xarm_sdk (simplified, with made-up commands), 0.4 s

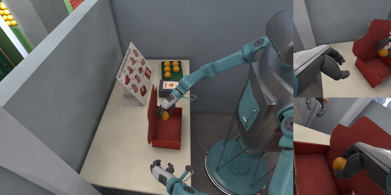R 564 37 139, 20 14 -97, 79 57 24, 44, tips 15 16 124, 21 74 125, 4 75 125. L 543 326 164, -6 -71 -71, -100 9 0, 31, tips 15 -24 124, 21 -70 125, 5 -70 125. Base. Camera 497 624 952, 17 -65 -74, -98 -15 -10
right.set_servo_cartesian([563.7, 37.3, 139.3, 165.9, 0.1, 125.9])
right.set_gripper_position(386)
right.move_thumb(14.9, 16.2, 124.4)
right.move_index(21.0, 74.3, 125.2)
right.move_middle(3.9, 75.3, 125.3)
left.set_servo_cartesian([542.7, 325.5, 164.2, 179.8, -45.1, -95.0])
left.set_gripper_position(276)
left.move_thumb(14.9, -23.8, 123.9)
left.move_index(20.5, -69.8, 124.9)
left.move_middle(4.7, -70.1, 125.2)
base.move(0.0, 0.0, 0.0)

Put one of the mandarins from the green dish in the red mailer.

right.set_servo_cartesian([571.4, 110.7, 104.9, 163.9, 0.5, 131.3])
right.set_gripper_position(255)
right.move_thumb(15.5, 30.7, 122.4)
right.move_index(21.1, 64.7, 124.2)
right.move_middle(3.8, 70.8, 124.2)
left.set_servo_cartesian([542.7, 325.6, 164.3, 179.9, -45.2, -95.0])
left.set_gripper_position(273)
left.move_thumb(15.1, -23.6, 123.8)
base.move(0.0, 0.1, 0.0)
